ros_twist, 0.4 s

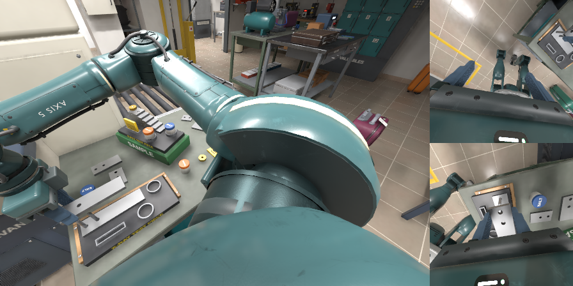R 435 -77 109, -4 -2 -100, 90 -43 -3, 44. L 307 173 296, 0 0 -100, 0 -100 0, 110. Base. Head -65 43. Camera 64 -75 470, 30 -66 -69, -91 -42 0

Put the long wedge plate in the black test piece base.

right_twist: {linear: {x: -0.004, y: 0.004, z: -0.035}, angular: {x: -0.02, y: 0.01, z: 0.00}}
right_gripper: {position: 0.034}
left_twist: {linear: {x: 0.000, y: 0.000, z: 0.000}, angular: {x: 0.00, y: 0.00, z: 0.00}}
left_gripper: {position: 0.110}
cmd_vel: {linear: {x: 0.000, y: 0.000}, angular: {z: 0.000}}
head: {pan: 0.00, tilt: 0.00}
